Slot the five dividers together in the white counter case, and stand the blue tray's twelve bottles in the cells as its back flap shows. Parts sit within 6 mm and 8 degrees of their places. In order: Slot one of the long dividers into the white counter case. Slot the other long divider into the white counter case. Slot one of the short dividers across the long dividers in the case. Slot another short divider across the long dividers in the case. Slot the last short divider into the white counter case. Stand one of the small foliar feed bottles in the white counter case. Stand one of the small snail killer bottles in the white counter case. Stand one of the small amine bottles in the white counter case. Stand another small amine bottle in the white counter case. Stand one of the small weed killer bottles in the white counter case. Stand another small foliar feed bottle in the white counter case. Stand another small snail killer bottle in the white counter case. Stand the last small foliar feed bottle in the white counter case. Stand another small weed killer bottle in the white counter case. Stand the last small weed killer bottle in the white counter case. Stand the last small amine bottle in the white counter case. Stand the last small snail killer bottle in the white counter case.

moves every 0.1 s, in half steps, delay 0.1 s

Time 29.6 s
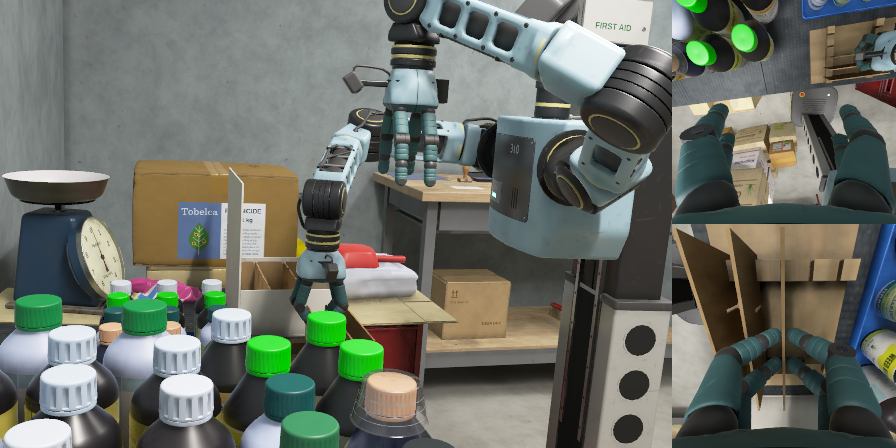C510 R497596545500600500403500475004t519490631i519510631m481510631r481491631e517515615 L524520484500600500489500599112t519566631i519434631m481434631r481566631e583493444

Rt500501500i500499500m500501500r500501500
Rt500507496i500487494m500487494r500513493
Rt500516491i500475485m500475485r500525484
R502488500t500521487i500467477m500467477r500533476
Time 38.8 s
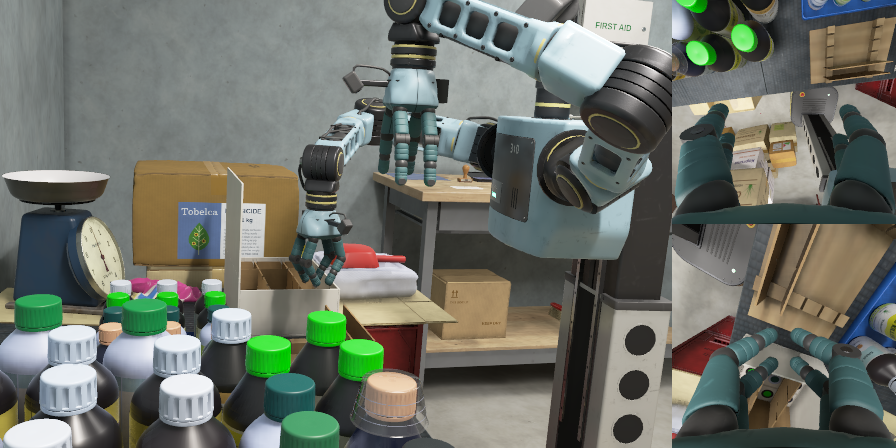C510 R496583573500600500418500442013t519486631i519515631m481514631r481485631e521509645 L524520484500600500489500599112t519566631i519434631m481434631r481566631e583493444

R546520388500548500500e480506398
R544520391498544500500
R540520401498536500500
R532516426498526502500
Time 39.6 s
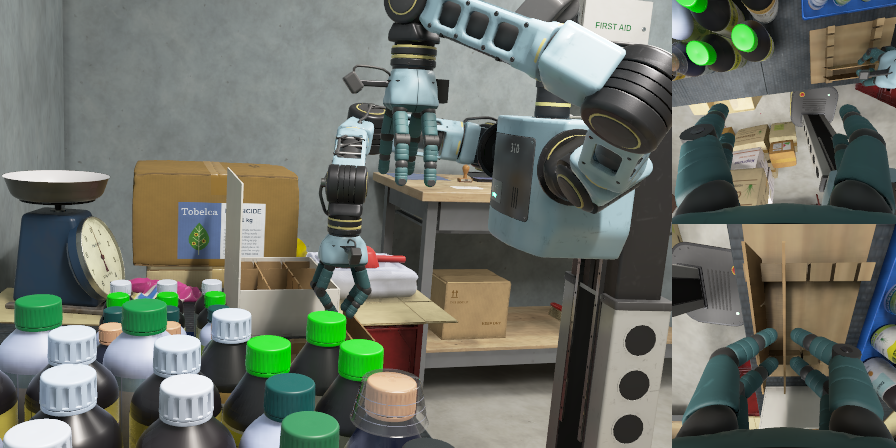C510 R506589546500600500403500476013t519486631i519515631m481514631r481485631e517512620 L524520484500600500489500599112t519566631i519434631m481434631r481566631e583493444

hold
R502498502
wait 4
R501500504
R501500506
hold
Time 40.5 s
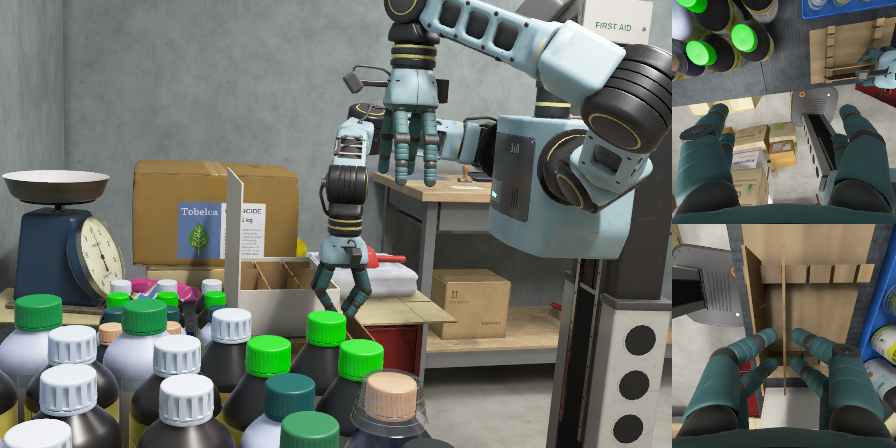C510 R506589546500600500403500476013t519486631i519515631m481514631r481485631e517512620 L524520484500600500489500599112t519566631i519434631m481434631r481566631e583493444

hold
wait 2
R500508502
R500518502
R500530502
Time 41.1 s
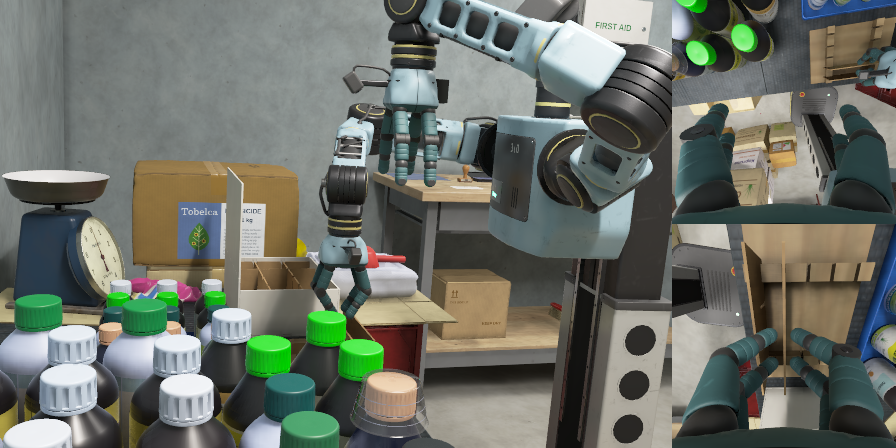C510 R506589547500600500403500476013t519486631i519515631m481514631r481485631e517512620 L524520484500600500489500599112t519566631i519434631m481434631r481566631e583493444

R500534502t500505500i500496500m500494499r500504500
R502530502
R502522502t500505500m500495500r500504500
R502510502500500500500t500505500i500496500m500496500r500504500
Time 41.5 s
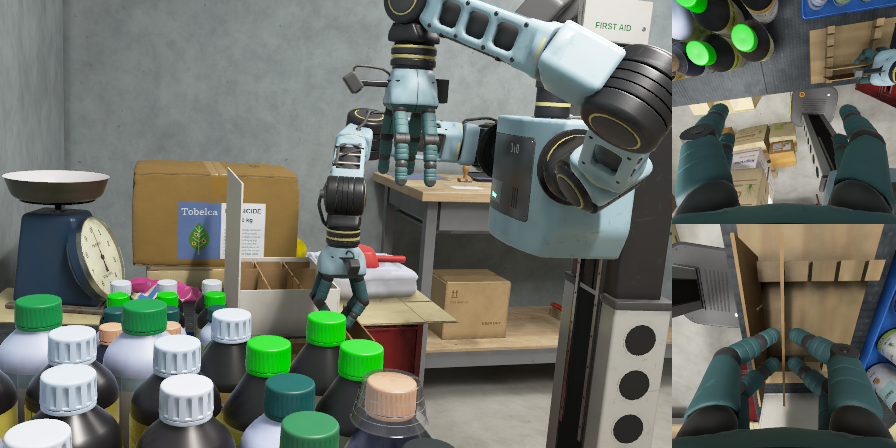C510 R506594547500600500403500476007t519489631i519512631m481511631r481488631e517515619 L524520484500600500489500599112t519566631i519434631m481434631r481566631e583493444

Rt500505500i500496500m500496500r500504500
R502500502t500501500i500496500m500499500r500504500
Rt500499500i500498501m500501500r500504501
Rt500505498i500494498m500493497r500505498
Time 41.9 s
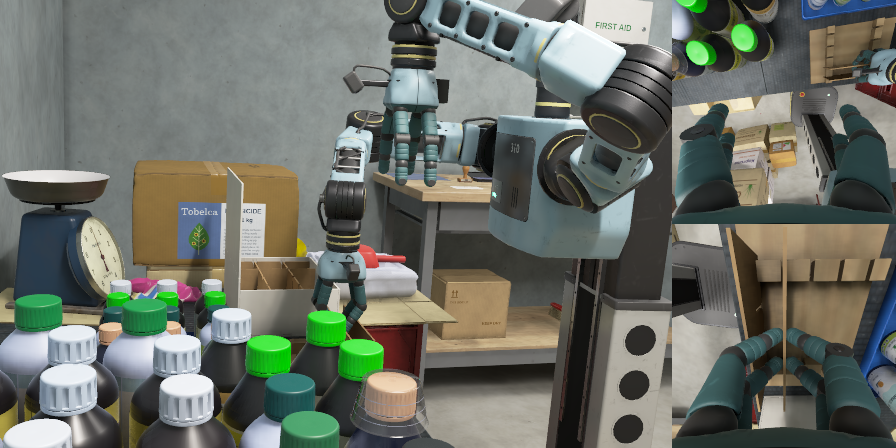C510 R506596547500600500403500475001t519492632i519509631m481509631r481492631e517516619 L524520484500600500489500599112t519566631i519434631m481434631r481566631e583493444

Rt500515493i500482490m500479489r500518490
R502488502t500522487i500470480m500468480r500529480
R502468502t500523485i500468477m500466476r500531477e502476502
R501440504500494500500t500522486
R498416510500486500500r500530478
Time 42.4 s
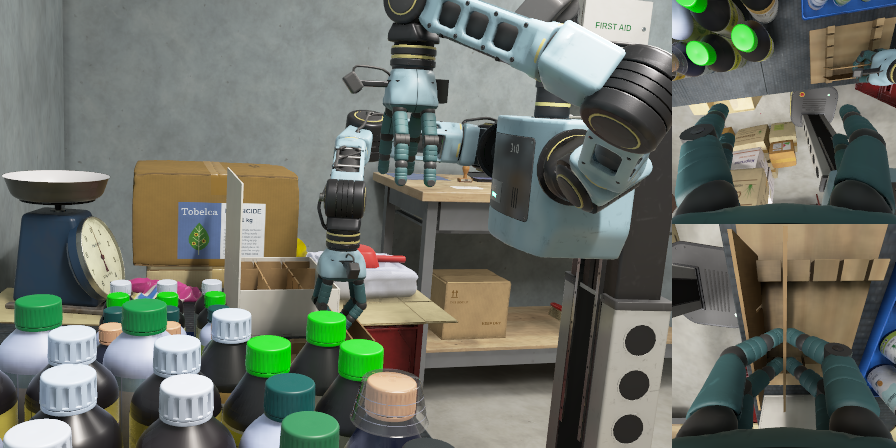C510 R506594547500600500403500475000t519495630i519507630m481507631r481494630e517515619 L524520484500600500489500599112t519566631i519434631m481434631r481566631e583493444

R495406521500476500500
R488406539500468500500
R481418556500460500500
R472432573502456500500
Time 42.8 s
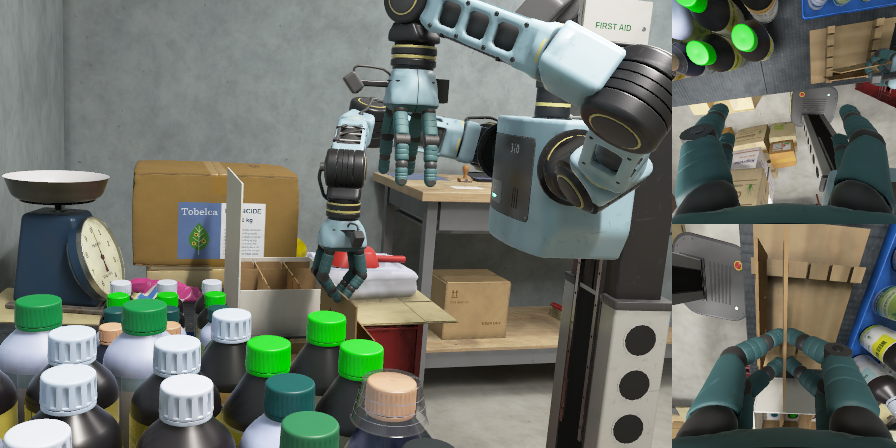C510 R505580549500600500406500465000t519495630i519507630m481507631r481494630e517508624 L524520484500600500489500599112t519566631i519434631m481434631r481566631e583493444

R469450582502452500500
R468464586502452498500e513488569
R468476588500452498500e515494569
R468482586500452500500e518496568
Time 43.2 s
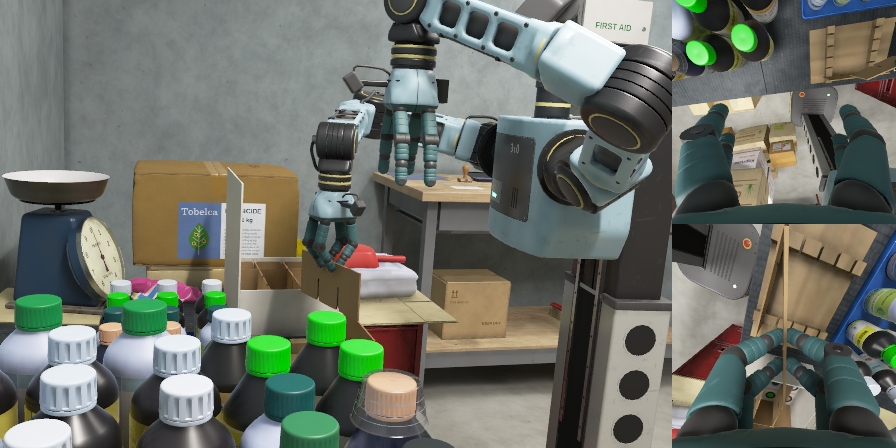C510 R500571561500600500418500442000t519495630i519507630m481507631r481494630e519505635 L524520484500600500489500599112t519566631i519434631m481434631r481566631e583493444

R470488586500452500500
R470492584502450500500
R470496584502450500500
R469500582502450500500
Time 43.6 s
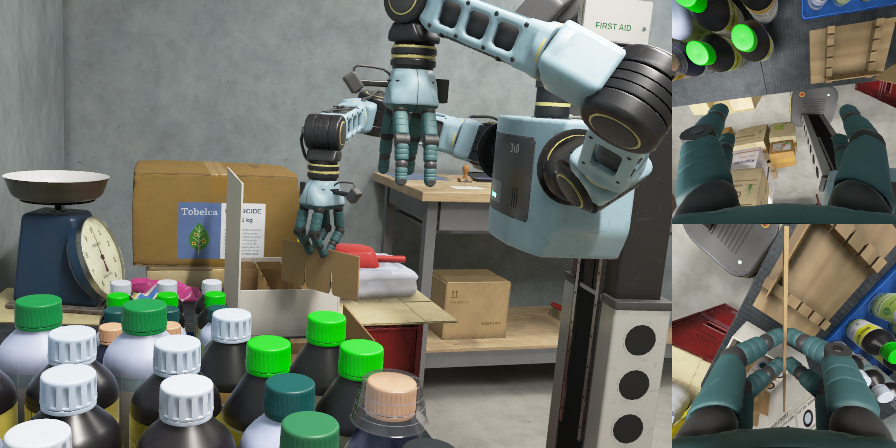C510 R494568575500600499437500422000t519495630i519507630m481507631r481494630e522505647 L524520484500600500489500599112t519566631i519434631m481434631r481566631e583493444

R469502582502452500500
R469504582502452500500
R469504582502452500500
R468504584500450500500e526506543
